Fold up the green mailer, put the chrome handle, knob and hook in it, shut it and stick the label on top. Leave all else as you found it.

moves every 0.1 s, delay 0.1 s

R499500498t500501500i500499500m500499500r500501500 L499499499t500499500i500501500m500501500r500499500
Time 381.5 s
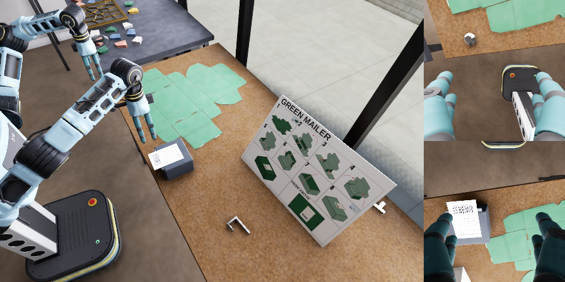C552 R442667396500600500462500592111t519434631i519566631m481566631r481434631e395634340 L377667478500600500538500408112t519566631i519434631m481434631r481566631e303635481

Rt500512500i500488500m500488500r500512500 L501505503500499500500t500488500i500512500m500512500r500488500
L503513509500498500500e504511507
Rt500511500i500489500m500489500r500511500 L505520514500497500500t500489500i500511500m500511500r500489500e505515509
Rt500511499i500490499m500490499r500510499 L506523517500496500500t500489500i500511500m500511500r500489500
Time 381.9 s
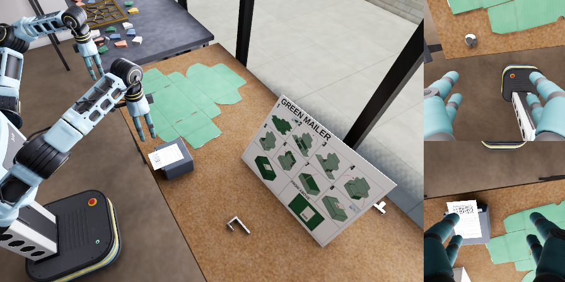C552 R442668396500600500462500592094t519445631i519556632m481556632r481444632e395634340 L377670480500600500539500408095t519555631i519444631m481444631r481556631e304636482

Rt500511500i500489500m500489500r500511500 L506524518501496500500t500489500i500511500m500511500r500489500
Rt500511500i500489500m500489500r500511500 L506524518501496500500t500489500i500511500m500511500r500489500
Rt500512500i500489500m500489500r500511500 L506524518501496499500t500489500i500511500m500511500r500489500
Rt500512500i500489500m500489500r500511500 L506525518500495499500t500489500i500511500m500511500r500489500
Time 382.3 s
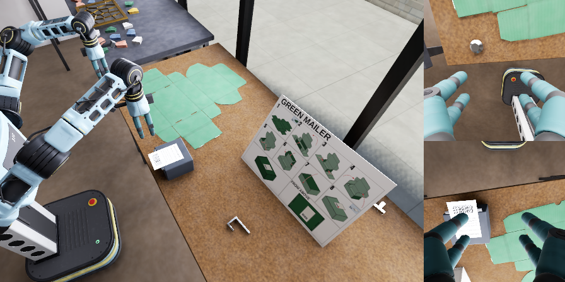C552 R442668396500600500462500592070t519458631i519544631m481544631r481456631e395634340 L380678486499600500544500410071t519543631i519456631m481456631r481544631e305640485

Rt500512500i500489500m500489500r500511500 L506524518500495499500t500489500i500511500m500511500r500489500
Rt500512500i500488500m500488500r500512500 L506524518501496500500t500489500i500511500m500511500r500489500e506514506
Rt500505500i500488500m500488500r500512500 L506524518501496500500t500495500i500511500m500511500r500489500e508514506
Rt500505500i500495500m500495500r500505500 L506525518501496500500t500495500i500505500m500505500r500495500e507512505
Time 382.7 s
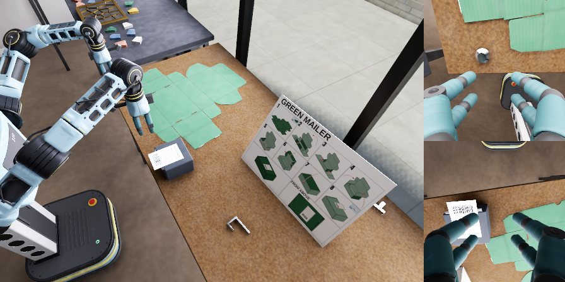C552 R442668396500600500462500592042t519473631i519531632m481531632r481469632e395634340 L382687493500600500548500412045t519529632i519468632m481468632r481532632e306644486

Rt500504500i500494500m500494500r500506500 L506525517500496499500t500498499i500502499m500502499r500498499e507510504
Rt500504499i500495499m500495499r500505499 L506524517501496499500t500493498i500507498m500507498r500493498e507512504
Rt500509497i500485496m500485496r500515496 L504519514501497499500t500499500i500502500m500502500r500498500e506512504
Rt500501500i500498500m500498500r500502500 Li500501500m500501500r500499500
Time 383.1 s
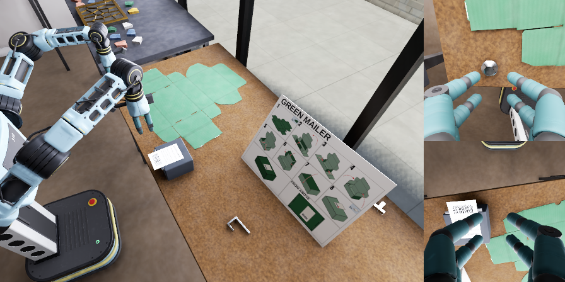C552 R442668396500600500462500592030t519477631i519524631m481524631r481476631e395633340 L384696499500600500552500415034t519524630i519474631m481474631r481526631e309648488

Rt500498501
hold
hold
Ri500501500m500501500r500499500 L500499499
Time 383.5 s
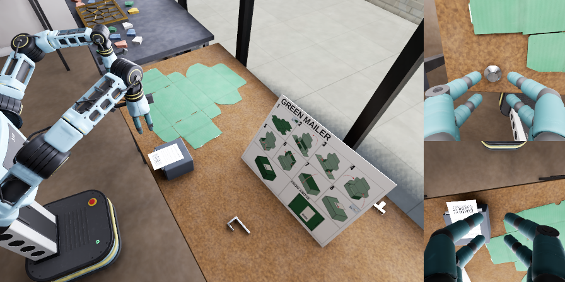C552 R442668396500600500462500592029t519477631i519522631m481522631r481478631e395634340 L385697501500600500553500415035t519526631i519474631m481474631r481526631e309650489

hold
hold
R499499498
R498499497
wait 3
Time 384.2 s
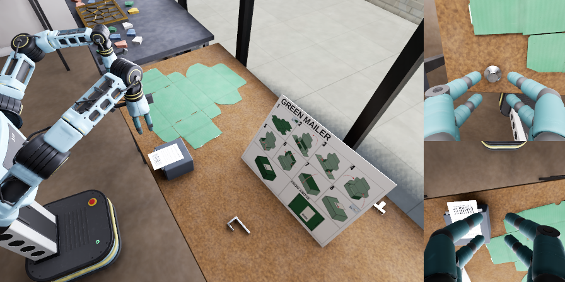C552 R442667396500600500462500592030t519477631i519523631m481523631r481477631e395633339 L385697501500600500553500415036t519526631i519474631m481474631r481526631e309650489

L499501499
L500513500500499500500
L500525501
L499529501e502515505
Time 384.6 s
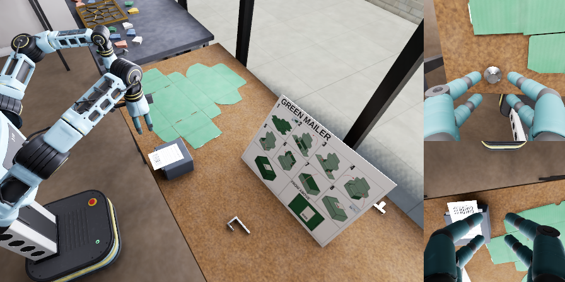C552 R442667396500600500462500592030t519477631i519523631m481523631r481477631e395633339 L385700501500600500554500416036t519526631i519474631m481474631r481526631e309650489

L499524500499500500500e501513504
L499518499e501511503
L499514499
hold
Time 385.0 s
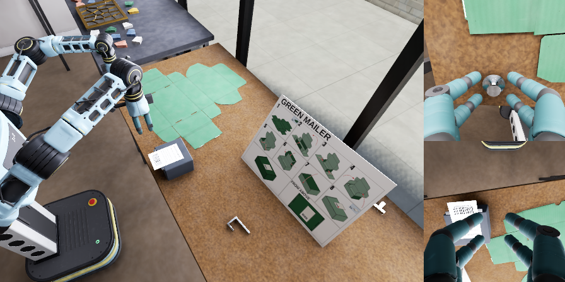C552 R442667396500600500462500592030t519477631i519523631m481523631r481477631e395633339 L385708502500600499554500416036t519526631i519474631m481474631r481526631e309655490

L499504499
hold
hold
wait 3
Lt500501500
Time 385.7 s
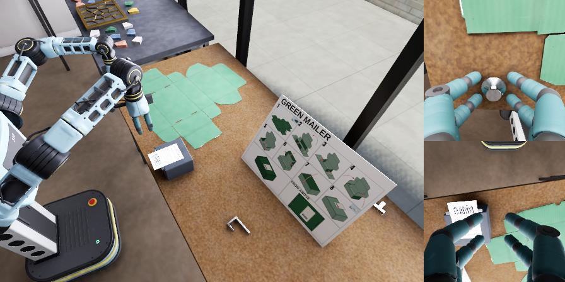C552 R442667396500600500462500592030t519477631i519523631m481523631r481477631e395633339 L385710502500600499554499416036t519526631i519474631m481474631r481526631e309656490

L499498498
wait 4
L500499500501500500500t500495500i500505500m500505500r500495500
L500500500
Lt500495500
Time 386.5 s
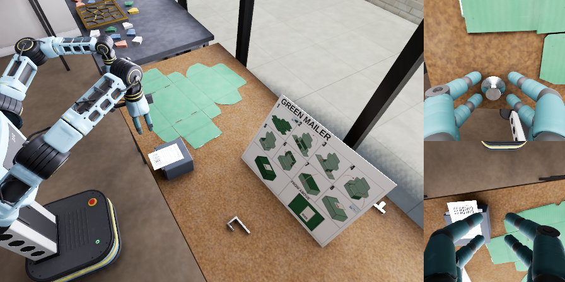C552 R442667396500600500462500592030t519477631i519523631m481523631r481477631e395633339 L385710501500600500554500416035t519526631i519475631m481475631r481525631e309656490

Lt500494500i500505500m500505500r500495500
L500499499t500495500i500505500m500505500r500495500
Lt500494500
Lt500494500i500505500m500505500r500495500
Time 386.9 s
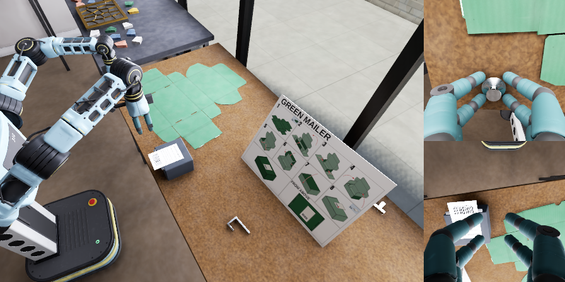C552 R442667396500600500462500592030t519477631i519523631m481523631r481477631e395633339 L385710502500600500554500416022t519518631i519481631m481481631r481519631e309656490

Lt500494500i500505500m500505500r500496500
Lt500499500m500499500r500500501
Lt500497499i500503499m500504499r500496499
L499500499500501500500t500492497i500510496m500512496r500489496
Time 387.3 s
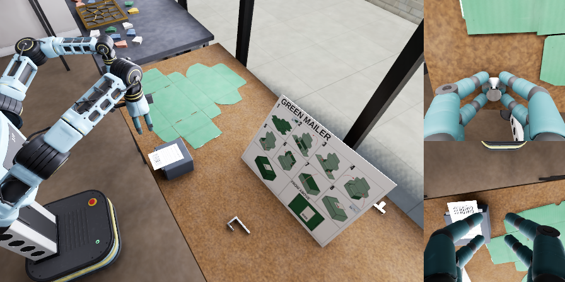C552 R442667396500600500462500592030t519477631i519523631m481523631r481477631e395633339 L385710502500600500554500416013t519514632i519485631m481482632r481517632e309656490

Lt500488494i500516493m500519492r500482492
Lt500489495
Lm500515494r500487494
Lt499492497i500513494m500513494r500487494
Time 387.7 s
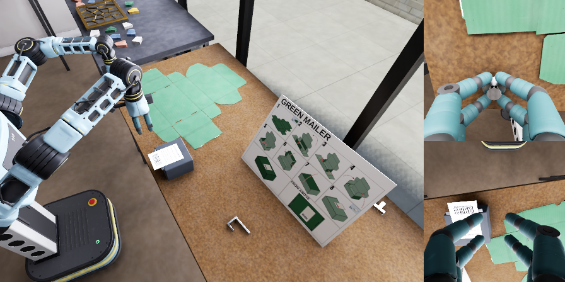C552 R442667396500600500462500592030t519477631i519523631m481523631r481477631e395633339 L385709502500600500553500415003t519508629i519489629m481488629r481511629e309656490

Li500514494m500515494r500486494
L499500499t499491496i500515493m500516493r500485493
L499492499
L499482499
L499473499
L499470498
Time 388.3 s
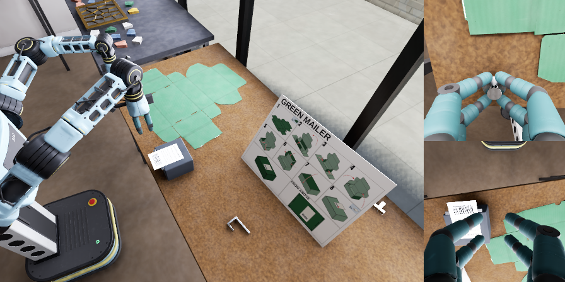C552 R442668396500600499462500592030t519477631i519523631m481523631r481477631e395634339 L385707502500600500553500415003t520508629i519490629m481489630r481511629e309655490

L500478498
hold
L500496499
hold
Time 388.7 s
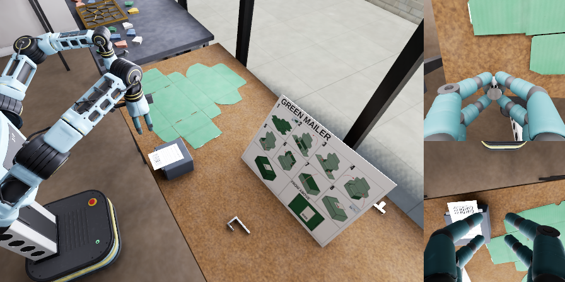C552 R442667396500600500462500592030t519477631i519523631m481523631r481477631e395633339 L385700502500600500553500415003t520508629i519490629m481489630r481511629e309653490

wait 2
R499497498e501498501 L499496499e501496500
R499492499e501493502 L499491499e501491500
R499485499e501486502 L499484499e502484500
R499479499e500480502 L499478499e502478500
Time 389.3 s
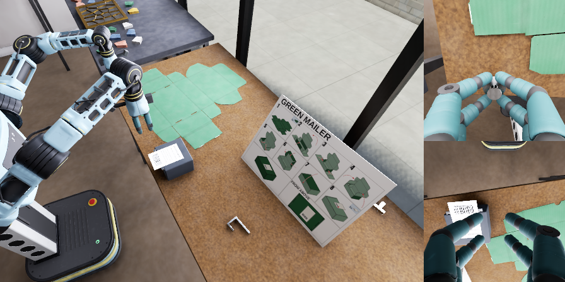C552 R442666396500600500462500592030t519477631i519523631m481523631r481477631e395632339 L385699502500600500553500415003t520508629i519490629m481489630r481511629e309652490

R499473498e500476503 L499472499e502473499
R499468498e499475505 L500467499e503471499
R499467498e499475505 L500466498e503471499
R499468498e499475505 L500467498e503471499
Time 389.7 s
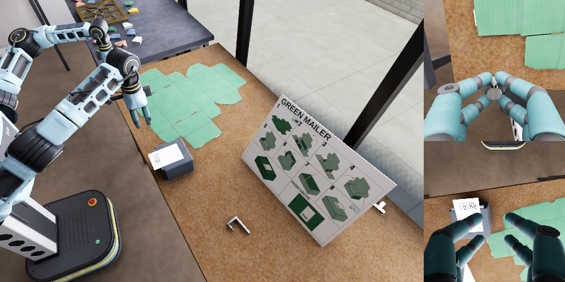C552 R442658396500600500462500592030t519477631i519523631m481523631r481477631e395625339 L385691502500600500553500415003t520508629i519490629m481489630r481511629e309644489

R499471498e500476504 L499470499e502472499
R499473498e500476503 L499473499e502474500
R499474499e501476502 L499473499e502474500
R499473499e501475502 L499472499e502473500
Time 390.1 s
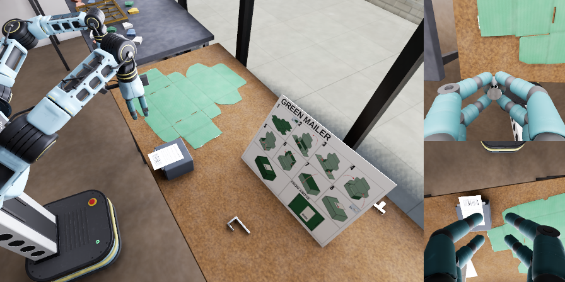C552 R442648396500600500462500592030t519477631i519523631m481523631r481477631e395616340 L385680502500600500553500415003t520508629i519490629m481489630r481511629e309634489

R499472498e501474502 L499471499e502472500
R499472498e500474502 L499471498e502472500
R499472498e500474502 L499472498e502472500
R499473498e500474501 L500472498e502472500
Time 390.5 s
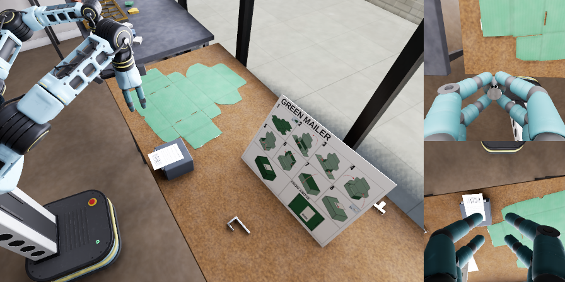C552 R442638396500600500462500592030t519477631i519523631m481523631r481477631e395606340 L385671502500600500553500415003t520508629i519490629m481489630r481511629e309625489

R499473498e500474502 L500472499e502472499
R499473498e500475502 L499472499e502473499
R499473498e500475502 L499472499e502473500
R499473498e500475502 L499472498e502473500
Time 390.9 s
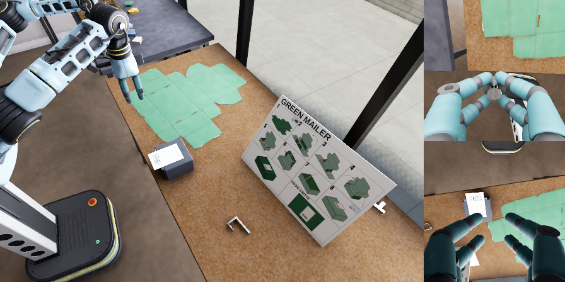C552 R442629396500600500462500592030t519477631i519523631m481523631r481477631e395597340 L385662502500600500553500415003t520508629i519490629m481489630r481511629e309616489

R499473498e501475502 L499472498e502473500
R499476498e501474500 L499475498e502473500
R498480498e502476498 L499480499e501476500
R498487498e501483499 L499486499e502483500
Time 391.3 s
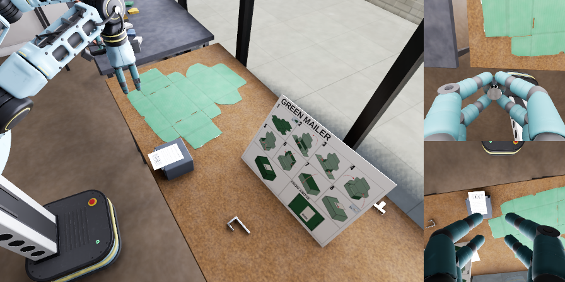C552 R442620396500600500462500592030t519477631i519523631m481523631r481477631e395588340 L385653502500600500553500415003t520508629i519490629m481489630r481511629e309607489

hold
hold
hold
L500498498
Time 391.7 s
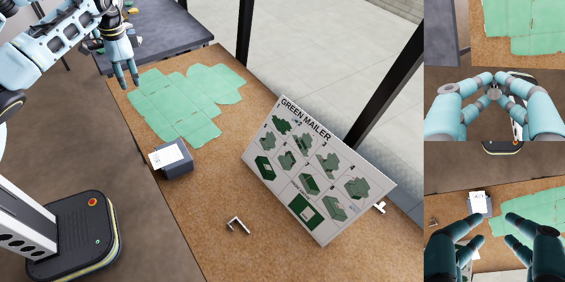C552 R442617396500600500462500592030t519477631i519523631m481523631r481477631e395583339 L385650502500600500553500415003t520508629i519490629m481489630r481511629e309602490

R499499498 B504502500
B512508499
B523514498
B533520497
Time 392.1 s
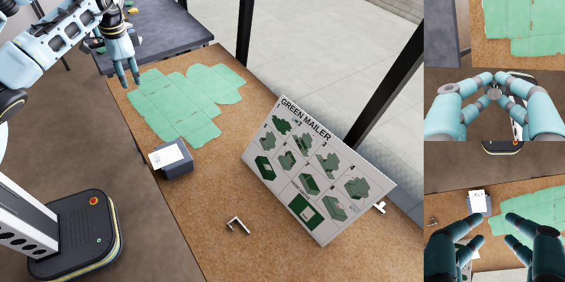C552 R444617398500600500462500593030t519477631i519523631m481523631r481477631e396583341 L386649503500600500553500415003t520508629i519490629m481489630r481511629e311602491

B541525497
B547530497
B551532497
B553533496
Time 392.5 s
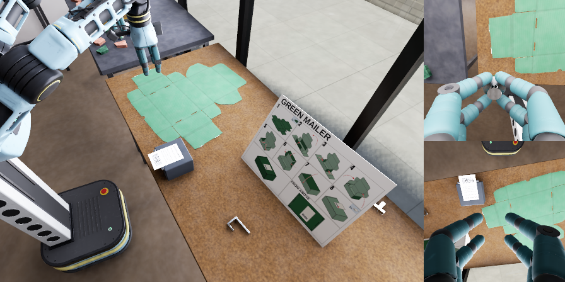C552 R457617415500600500463500593030t519477631i519523631m481523631r481477631e407583356 L401650521500600500552500415003t520508629i519490629m481489630r481511629e323602507

B552532496
B549530496
B544526497
B536522497
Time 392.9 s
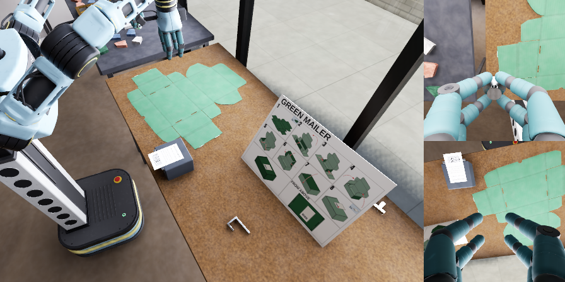C552 R473617433500600499464500593030t519477631i519523631m481523631r481477631e422583375 L417650540500600500551500414003t520508629i519490629m481489630r481511629e339602527

B527517498
B517511499
hold
hold
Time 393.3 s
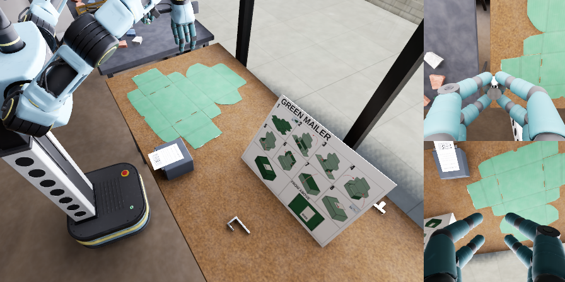C552 R480617442500600499464500593030t519477631i519523631m481523631r481477631e430582385 L425650549500600500551500414003t520508629i519490629m481489630r481511629e348602538

hold
hold
hold
hold
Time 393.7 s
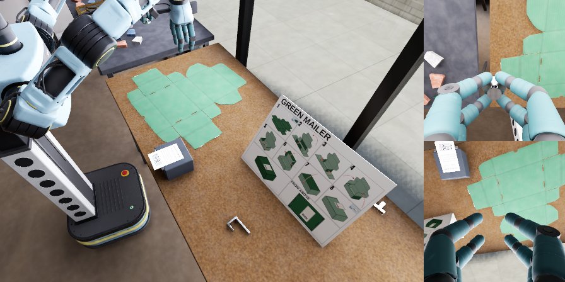C552 R479617441500600500464500593030t519477631i519523631m481523631r481477631e431583386 L424649548500600500551500414003t520508629i519490629m481489630r481511629e349602538

hold
hold
hold
hold
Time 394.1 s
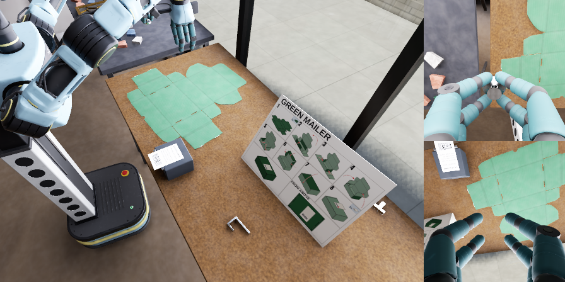C552 R479617442500600500464500593030t519477631i519523631m481523631r481477631e431583386 L425650549500600500551500414003t520508629i519490629m481489630r481511629e349602538

hold
R501503498500500499500 L501502499
R508520496503498495500e509503482 L507516501
R515538494505495491500e515505467 L514531502500499500500
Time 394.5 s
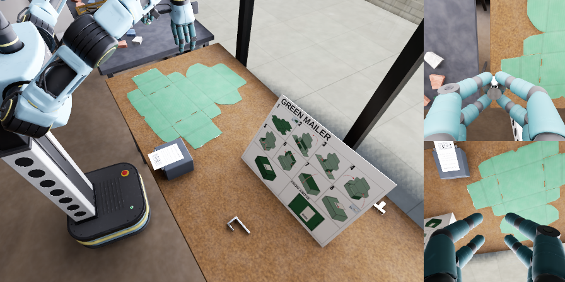C552 R480618442501600500464501593030t519477631i519523631m481523631r481477631e431583386 L425650549500600500551500414003t520508629i519490629m481489630r481511629e349602538

R521553494508493487500e518507460 L520544503
R524558494509492486500e515508462 L523549504
R524559494509492486500e513511467 L522551505501499499500
R523559494509492486500 L521550505
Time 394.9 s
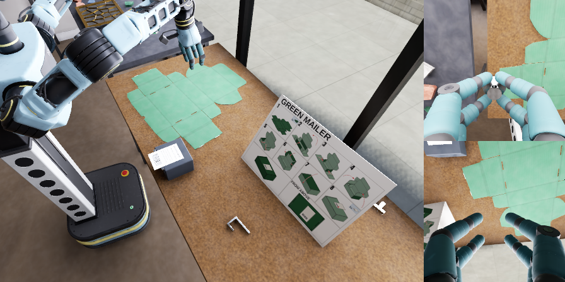C552 R488635440514599508457499590030t519477631i519523631m481523631r481477631e435585374 L432665550499600499552500414003t520508629i519490629m481489630r481511629e355605538

R523559494509493486500e516523473 L521550505
R524560494509493485500e516527476 L522550505500499499500
R525561493509493485500e517532478 L522550504
R525561493508492485500e515534481 L520550504
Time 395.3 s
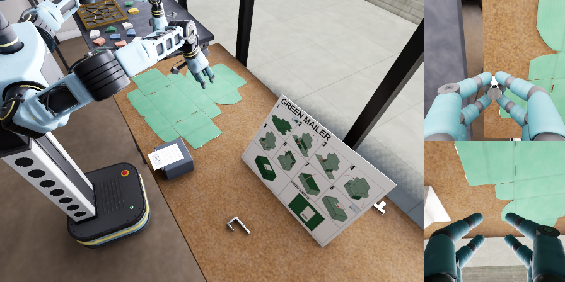C552 R496655439529594519450498586030t519477631i519523631m481523631r481477631e440591364 L439682552499600499553500415003t520508629i519490629m481489630r481511629e365611536

R524560494508492486500e515539484 L515549503501499499500
R523560496508493487500e513541488 L510548502
R522561499507494489500e512545495 L505544500
R521562501506496491500e511547504 L502538500
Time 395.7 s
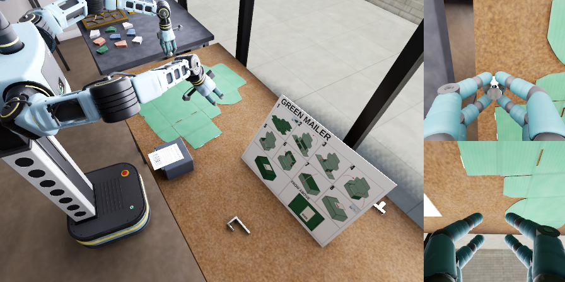C552 R505676438541586530442499581030t519477631i519523631m481523631r481477631e445603358 L445699554499600499554500416003t520508629i519490629m481489630r481511629e374620532

R519563505503497494500 L500529499
R517559507502499496500 L499521499
R511542506
hold
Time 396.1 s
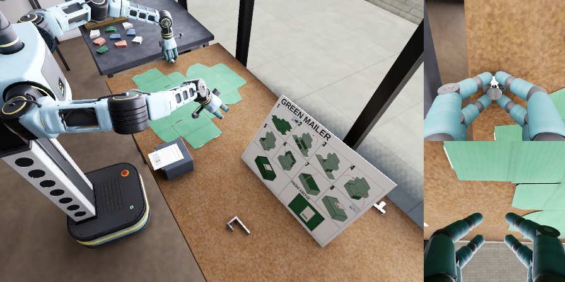C552 R512696440545583535439500579030t519477631i519523631m481523631r481477631e448618362 L445709554500600500554500416003t520508629i519490629m481489630r481511629e377626530

L498502499
hold
hold
hold
R499500500
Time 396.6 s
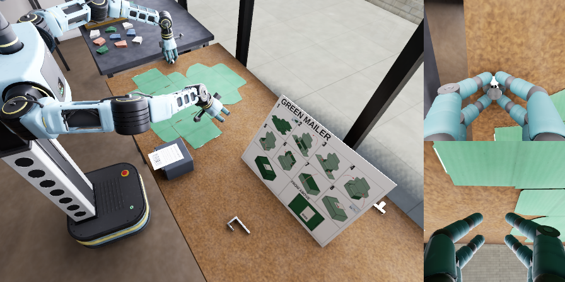C552 R513700441546582535439500580030t519477631i519523631m481523631r481477631e448621364 L445709554500600500554500416003t520508629i519490629m481489630r481511629e377626530

L499499499
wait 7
Lm500515493
L499500499t499494498i500512495m500512495r500488495
L499501499t499503500i500501499m500502499r500498499
L499502499t499512502i500491501m500491501r500509501
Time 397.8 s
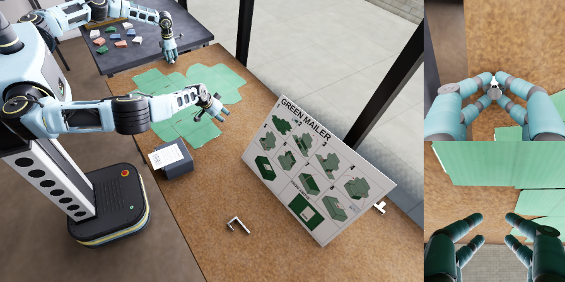C552 R513700441546582535440500580030t519477631i519523631m481523631r481477631e448621364 L445709554500600500554500416003t520508629i519490629m481489630r481511629e377626530

Lt499515502i500487502m500488502r500512502
Lt499515502i500486502m500486502r500514502
Lt500507500i500489501m500489501
R499499499 Lt500502500i500496500m500496500r500503500
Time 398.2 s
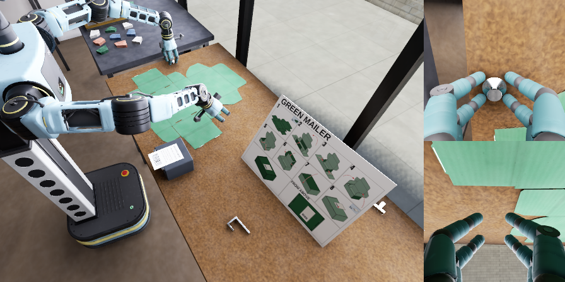C552 R513700441546582535440500580030t519477631i519523631m481523631r481477631e448621364 L445710554500600500554500416029t519523631i519478631m481478631r481522631e378627530

Lt500499500i500499500
Li500502500m500502500r500499500
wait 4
L498487499
L497476496501500499500
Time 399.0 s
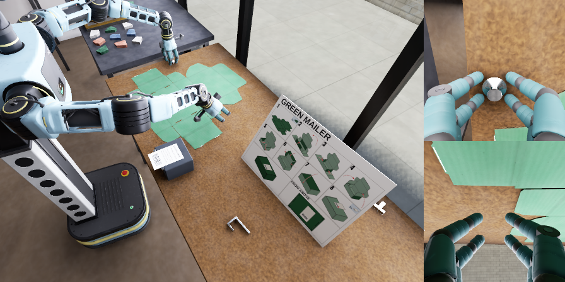C552 R513700441546582535440500580030t519477631i519523631m481523631r481477631e448621364 L445710554500600500554500416030t519523631i519477631m481477631r481523631e377627530

L494470485503498496500
L490474470506496492500
L486482454509494487500e460481520
L485490445510493485500e460490517
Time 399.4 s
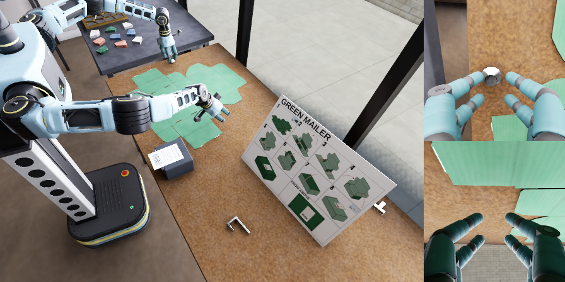C552 R513700441546582535439500580030t519477631i519523631m481523631r481477631e448621364 L444702550504600504555501417030t519523631i519477631m481477631r481523631e371620534

L489495456507495488500
L494498475503497493500
hold
hold
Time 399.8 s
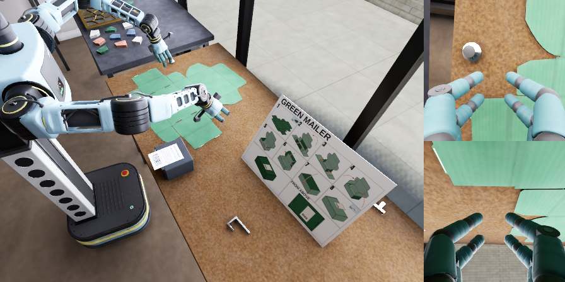C552 R513700441546582535439500580030t519477631i519523631m481523631r481477631e448622364 L440700536518597514560500420030t519523631i519477631m481477631r481523631e360617539

hold
hold
hold
R499511500 L500511499
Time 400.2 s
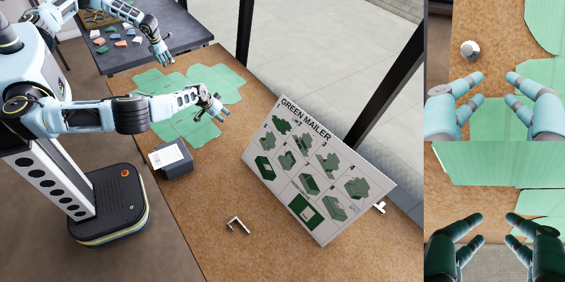C552 R513700441546582535439500580030t519477631i519523631m481523631r481477631e448621364 L440700536518597513561500420030t519523631i519477631m481477631r481523631e360617539

R499521501 L501523500
R498525501 L500527500501500500500
R496521500 L499521499
R492513499 L495513497
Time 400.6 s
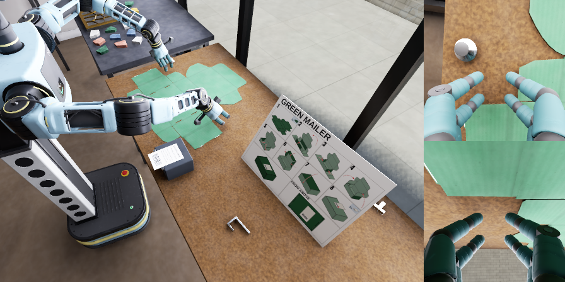C552 R513706441546582535440500580030t519477631i519523631m481523631r481477631e448625366 L441707536517598514561500421030t519523631i519477631m481477631r481523631e362619538

R487506500 L491508495
R482504505e500506498 L487505500e488508505
R480504511t501501500 L483503506
R478504516i500503501 L480503513m500499500
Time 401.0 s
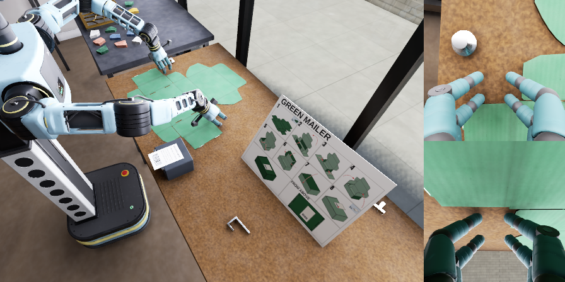C552 R509708442546582535439500580029t518475631i519521630m481523631r481477631e448626366 L438709535518597514561500421030t519523631i519477631m481478631r481524631e361621539

R476504519t501502500 L478503516
R474504518t501503500i500505501 L476503517r500498500
R474504516 L476503515m500498501
R481504511t501504499i500506501 L482503510r500496500
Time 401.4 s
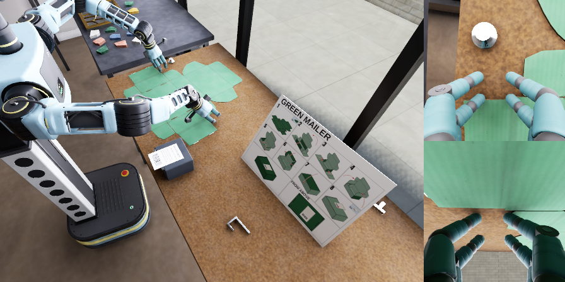C552 R502707447546582534440501580029t518475632i519520630m481523631r481477631e448626367 L431709540518597514561500421030t519523631i519477631m481478631r481525631e354622541

Rt501505499
Ri500506502 Lm500497501
Ri500507502 Lm500496501r500496500
Ri500508502
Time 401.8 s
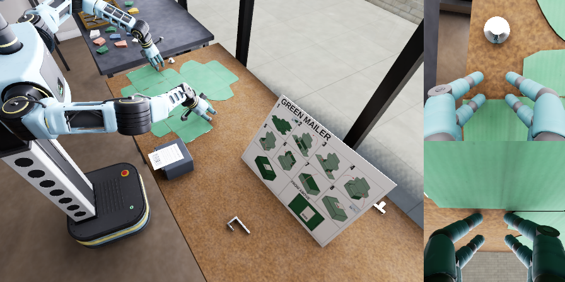C552 R499708449546582535440501580027t518477631i519521630m481523631r481477631e448626368 L428709542518597514561500421030t519523631i519477631m481479631r481524631e349623542

Rt501503500 Lm500496501
R491504500i500508502 L493503500500501500500m500496501r500496500
R479504498500501501500i500509502 L484504499m500496501
R467505494500502501500 L475504496500502500500
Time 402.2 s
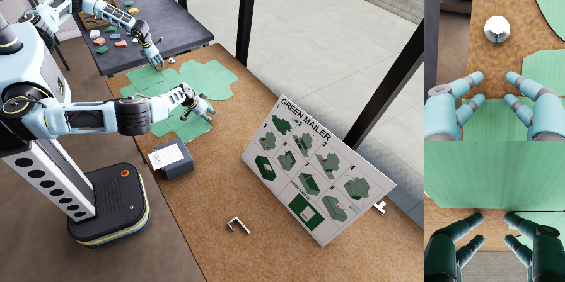C552 R498707449546582535439500580027t518478631i519522631m481523631r481477631e448626368 L427709542518597513560500420030t519523631i519477631m481478631r481523631e349623542

R460505490501502501500 L469504493500503501500m500495501
R457505484501503501500t501500500i500508502e500498481 L466504490500504501500
R456505479500503501500e499498480 L465504487500504501500r500500501e468507500
R456505475499504501500t501499500e499499480 L465504484500504500500m500495501r500502501
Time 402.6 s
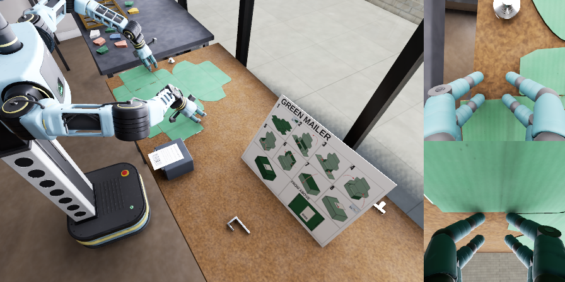C552 R485707446547581534442499581028t519480631i519525631m481523631r481477631e448625362 L418709539519597513558500418030t519523631i519477631m481477631r481519631e340623543

R456505473499504501500t501498500e498503477 L465504482500504500500r500503501
R456505472499504501500i500504501e498502478 L466504481500504500500r500504501
R457505472499503501500t501497501i500503501 L467504480500504501500r500505501
R459506473499503500500i500502501 L469504481500503501500m500498501r500506501
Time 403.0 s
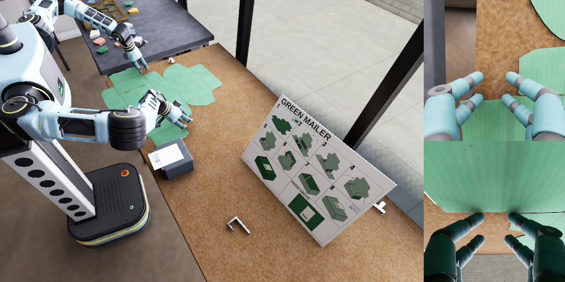C552 R471707437548582532445499584032t519479630i519527632m481523631r481477631e448625354 L407709534520597513554500416030t519523631i519477631m481475631r481519631e328625542

R462506475499503500500t500498501i500501501 L471504482500503501500r500507501
R463506477499503501500t500498501i500500501 L473504484m500499501
R465506478i500499500 L473504484499502500500m500500501r500506501
R470506481499502501500 L478504486r500506501
